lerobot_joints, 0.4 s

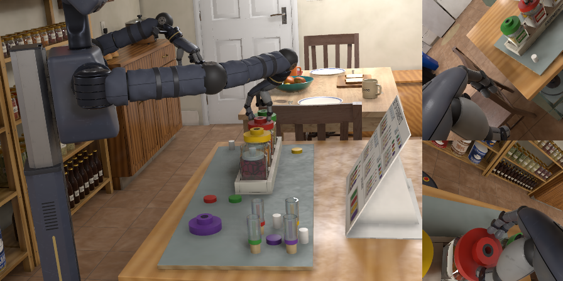R joints 88 4 -85 33 122 -96 -96, 606 -18 176, 0 1 -100, -60 80 1, 54, tips 15 12 125, 24 81 126, 6 81 125, -10 40 65, -21 39 60. L joints 141 87 -123 103 111 -72 -24, 462 412 284, 1 0 -100, -76 64 -1, 56, tips 16 -11 124, 23 -82 126, 6 -82 125, -10 -40 66, -21 -39 59. Torso joints 672. Base. Camera 29 -1897 669, 20 94 -28, 97 -23 -8
{"right_j1.pos": 88.2, "right_j2.pos": 4.2, "right_j3.pos": -84.6, "right_j4.pos": 33.5, "right_j5.pos": 122.2, "right_j6.pos": -95.7, "right_j7.pos": -95.7, "right_grip.pos": 56, "right_thumb_x.pos": 15.1, "right_thumb_y.pos": 12.2, "right_thumb_z.pos": 124.6, "right_index_x.pos": 23.9, "right_index_y.pos": 80.7, "right_index_z.pos": 125.6, "right_middle_x.pos": 6.0, "right_middle_y.pos": 81.0, "right_middle_z.pos": 125.4, "right_ring_x.pos": -9.7, "right_ring_y.pos": 40.2, "right_ring_z.pos": 65.1, "right_little_x.pos": -21.4, "right_little_y.pos": 39.0, "right_little_z.pos": 59.5, "left_j1.pos": 140.7, "left_j2.pos": 87.3, "left_j3.pos": -123.4, "left_j4.pos": 103.4, "left_j5.pos": 110.8, "left_j6.pos": -71.9, "left_j7.pos": -24.2, "left_grip.pos": 58, "left_thumb_x.pos": 15.6, "left_thumb_y.pos": -11.3, "left_thumb_z.pos": 124.4, "left_index_x.pos": 23.3, "left_index_y.pos": -81.9, "left_index_z.pos": 125.5, "left_middle_x.pos": 6.2, "left_middle_y.pos": -82.1, "left_middle_z.pos": 125.4, "left_ring_x.pos": -9.7, "left_ring_y.pos": -40.3, "left_ring_z.pos": 66.3, "left_little_x.pos": -21.0, "left_little_y.pos": -39.1, "left_little_z.pos": 59.3, "t1.pos": 672.1, "forward.pos": 0.0, "left.pos": 0.0, "turn_left.pos": 0.0}

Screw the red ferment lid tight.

{"right_j1.pos": 88.4, "right_j2.pos": 4.1, "right_j3.pos": -84.9, "right_j4.pos": 33.5, "right_j5.pos": 122.0, "right_j6.pos": -95.6, "right_j7.pos": -95.4, "right_grip.pos": 56, "right_thumb_x.pos": 15.2, "right_thumb_y.pos": 11.7, "right_thumb_z.pos": 124.7, "right_index_x.pos": 23.9, "right_index_y.pos": 80.8, "right_index_z.pos": 125.6, "right_middle_x.pos": 6.0, "right_middle_y.pos": 81.8, "right_middle_z.pos": 125.3, "right_ring_x.pos": -9.7, "right_ring_y.pos": 40.2, "right_ring_z.pos": 65.2, "right_little_x.pos": -20.8, "right_little_y.pos": 38.9, "right_little_z.pos": 59.0, "left_j1.pos": 140.7, "left_j2.pos": 87.4, "left_j3.pos": -123.4, "left_j4.pos": 103.4, "left_j5.pos": 110.9, "left_j6.pos": -71.9, "left_j7.pos": -24.3, "left_grip.pos": 58, "left_thumb_x.pos": 16.1, "left_thumb_y.pos": -11.3, "left_thumb_z.pos": 124.3, "left_index_x.pos": 22.9, "left_index_y.pos": -81.9, "left_index_z.pos": 125.5, "left_middle_x.pos": 6.3, "left_middle_y.pos": -82.0, "left_middle_z.pos": 125.3, "left_ring_x.pos": -9.8, "left_ring_y.pos": -40.4, "left_ring_z.pos": 65.8, "left_little_x.pos": -20.8, "left_little_y.pos": -39.1, "left_little_z.pos": 59.4, "t1.pos": 672.1, "forward.pos": 0.0, "left.pos": 0.0, "turn_left.pos": 0.0}
